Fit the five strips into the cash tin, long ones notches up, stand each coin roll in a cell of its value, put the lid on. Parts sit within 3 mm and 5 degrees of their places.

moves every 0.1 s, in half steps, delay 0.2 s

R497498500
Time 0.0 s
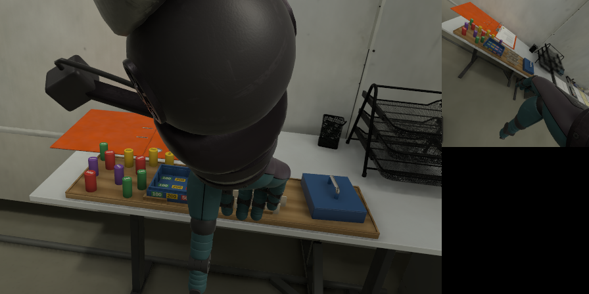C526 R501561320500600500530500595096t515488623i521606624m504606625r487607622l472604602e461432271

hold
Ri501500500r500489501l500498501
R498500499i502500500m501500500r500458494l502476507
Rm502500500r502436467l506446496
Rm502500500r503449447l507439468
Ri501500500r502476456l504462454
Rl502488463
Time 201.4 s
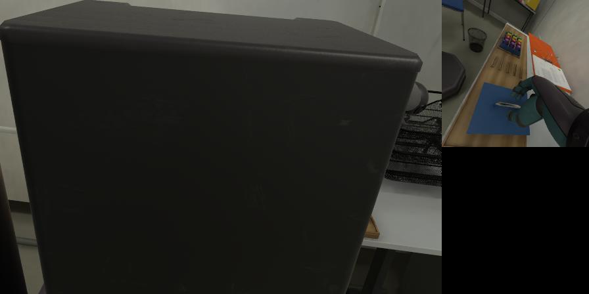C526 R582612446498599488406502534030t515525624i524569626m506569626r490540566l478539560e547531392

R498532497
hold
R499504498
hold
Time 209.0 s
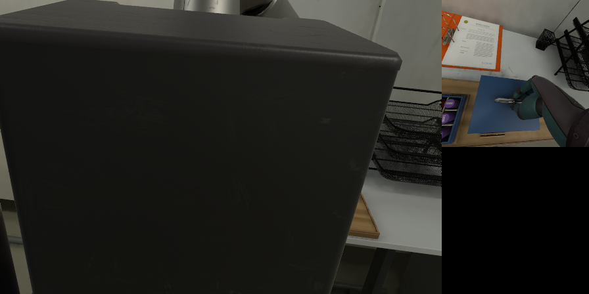C526 R541598453467593487546528584000t515545622i524549625m506546623r490543556l478542551e494494385

B508556499
B508554499
B507546499
B505534499
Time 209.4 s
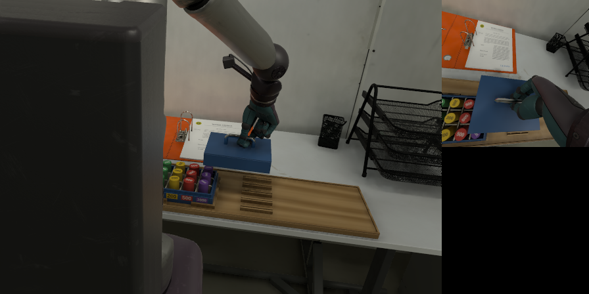C526 R515597456467594487547528584000t515545622i524549625m506546623r490543556l478542551e467494388

B502520500
hold
hold
hold
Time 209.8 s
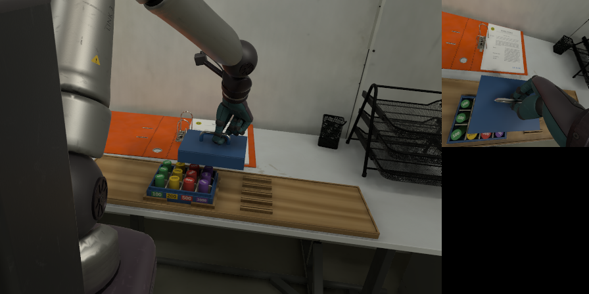C526 R505597457468594487547528584000t515545622i524549625m506546623r490543556l478542551e457494389

hold
hold
hold
hold
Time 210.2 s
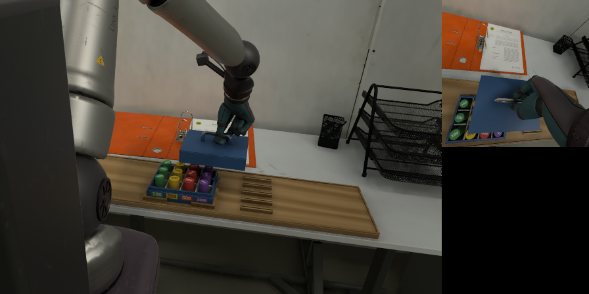C526 R505597457467594487547528584000t515545622i524549625m506546623r490543556l478542551e457494389

hold
Rt505533480
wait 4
R483498492
R466498483498500501500
R447498476
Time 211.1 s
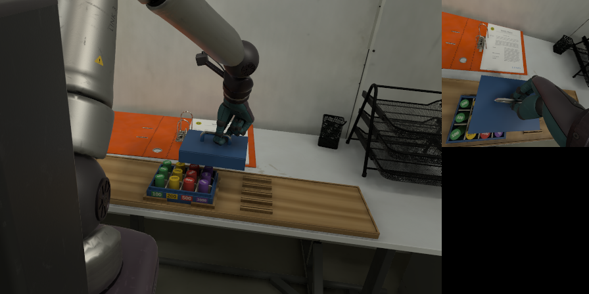C526 R505597457467594487547528584000t515545622i524549625m506546623r490543556l478542551e457494389

R441498473497500499500
R441500473
R445504475497498499500
R459512479
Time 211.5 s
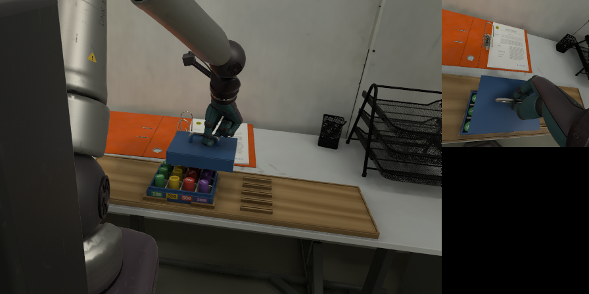C526 R495598453467593486547529583000t515545622i524549625m506546623r490543556l478542551e451490385

R470520486497498502500
R482528490
R490536495496500505500
R495540496496500505500t506533480m499489493e515516524
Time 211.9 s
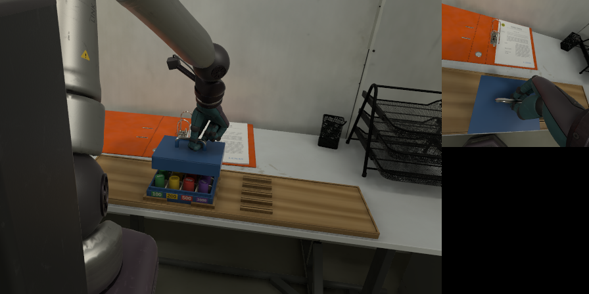C526 R489601450467593484546531583000t515545622i524549625m506546623r490543556l478542551e448490384

R497540499494500506500e517520527
R500536500
R502532499
R501522497
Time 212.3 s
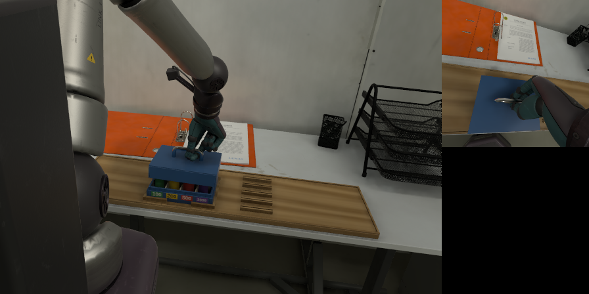C526 R488608450464592481545535582000t515545622i524549625m505546623r490543556l478542551e451493388

R498512497
R493504493i493480490
R492500491
R492500491502500499500
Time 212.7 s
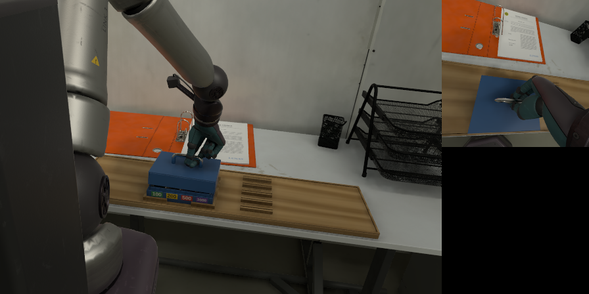C526 R488611449464591481545535582000t515545622i524549625m505546623r490543556l478542551e452494389

Ri493480489
R498502497504500495500
R498504497506500494500
R497510495
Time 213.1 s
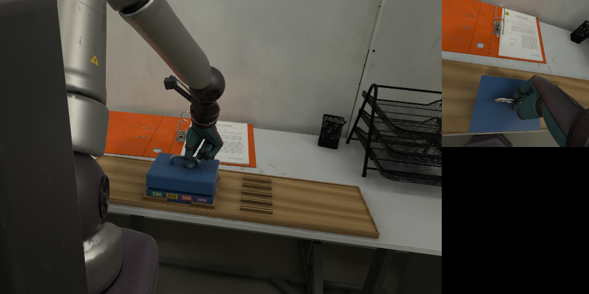C526 R487612449465592482545533583000t515545622i524549625m505546623r490543556l478542551e451493389

R500512496505500497500
R501510497503500498500
hold
hold
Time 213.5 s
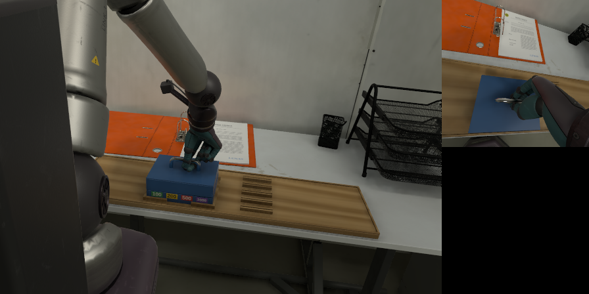C526 R487613448468593485546530584000t515545622i524549625m505546623r490543556l478542551e452493388

hold
Rt506533479
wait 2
R499502498t503518492i496490496m500494497
R499500498502500499500t500500501i500499500m500499500
R499498498t500498500i500502500m500502500
Rt500497499i502506501m500504500
R498498497502500499500t500491500i501512500m500514501r500499502l500499501
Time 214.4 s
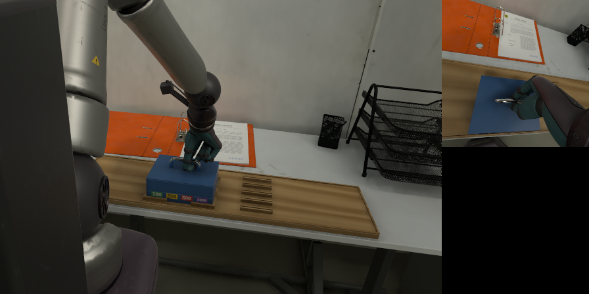C526 R487613449468594486547529584000t515542624i524550625m506547624r490543556l478542551e452493388

Rt499480501i500524499m500522502r501496503l500500503
R502498499503500498500t499482502i500524499m500520502r500499505l500499504
R502498499t500488501i500524498m500521502r500499503l501497504
R502498499503500498500t500495501i498517499m501519502r500501505l501498505
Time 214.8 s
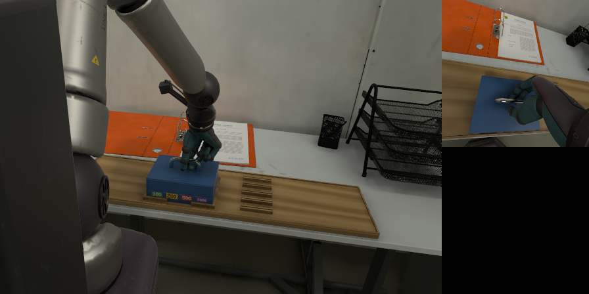C526 R487613448469594487547528584023t515527624i524567624m506561623r490540559l478541554e452492387

R502498499503498498500t500497500i497513499m501517502r500499505
R502500499i498506501m501515503
R502500499503498498500i499501502r500500502l500500502
R502498499i499497502r500500501
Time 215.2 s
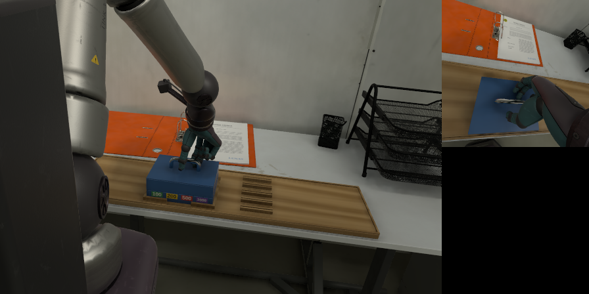C526 R487612449470595489547525585043t515521624i522584623m506574623r490540565l479539559e452491386

R502496499503500498500i499495501m500509503r500500501
R503490501i502492501m500507503
R502480503i503492501m500505503
R502462503m500502502
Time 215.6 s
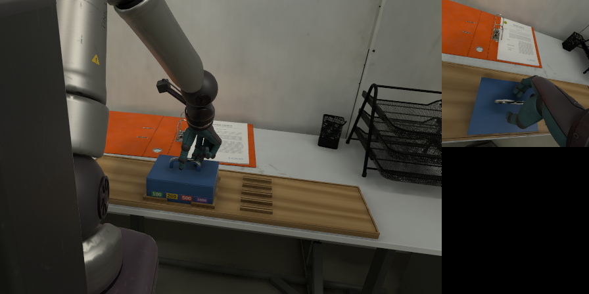C526 R487611449471595490547523585044t515521624i521579625m506580626r490540566l478539560e452490385

R503444501i501497500m500495500
R507422496m500491498e482474459
R514410489i500499500m500492498
R535410476
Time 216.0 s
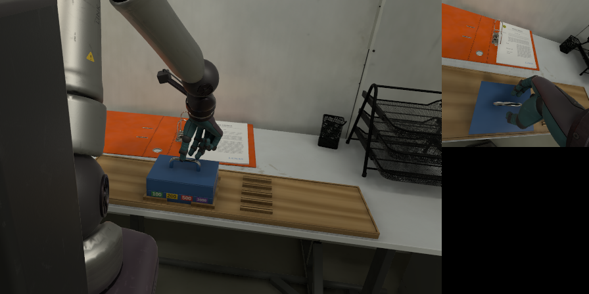C526 R487603450472595490547523585040t515521624i524573625m506578627r490540566l478539560e449488381

R553424465
R565442457
R566456459
R558466464
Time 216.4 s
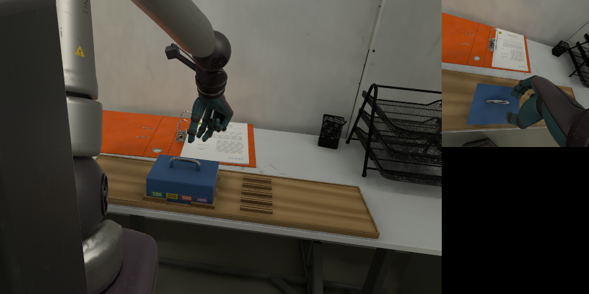C526 R495589445472595491547522585038t515521624i524573625m506573625r490540566l478539560e450483372

R545474470
R528484480
hold
hold
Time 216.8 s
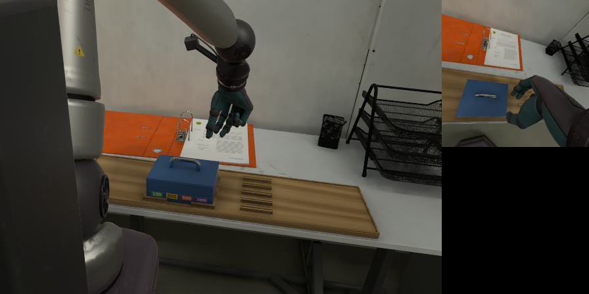C526 R503584440471595490547523585038t515521624i524573625m506573625r490540566l478539560e452482370

hold
hold
hold
hold
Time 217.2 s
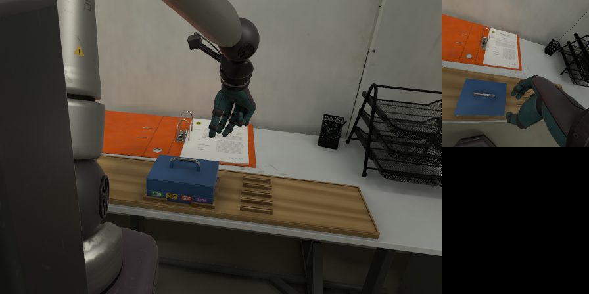C526 R504584439471595490547523585038t515521624i524573625m506573625r490540566l478539560e453481370

hold
hold
hold
hold
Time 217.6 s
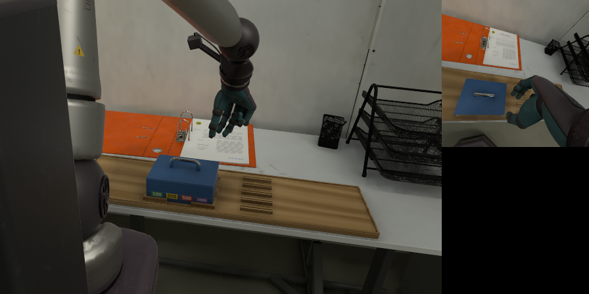C526 R504584439471595490547523585038t515521624i524573625m506573625r490540566l478539560e453481370

done
